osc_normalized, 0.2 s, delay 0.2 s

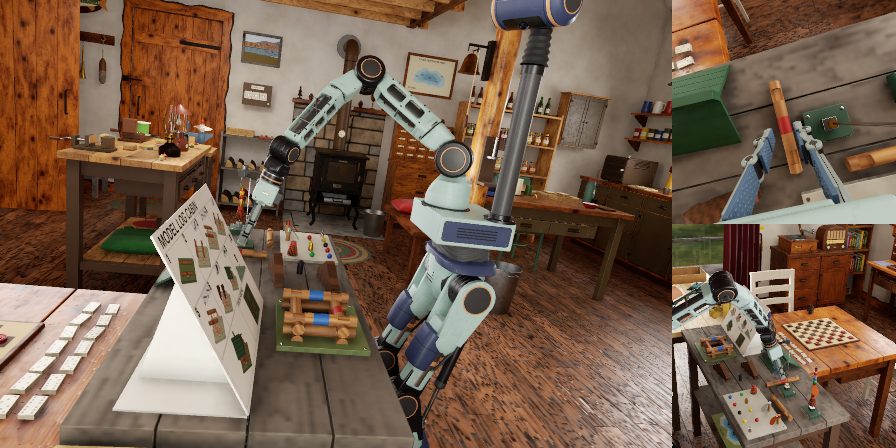R 622 8 64, 32 0 -95, 1 -100 0, 35. Base. Camera 562 1354 457, -15 -96 -23, -98 12 14

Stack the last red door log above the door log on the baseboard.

[0.030, 0.000, -0.080, 0.000, 0.000, 0.000, 0.49, 0.000, 0.000, 0.000]
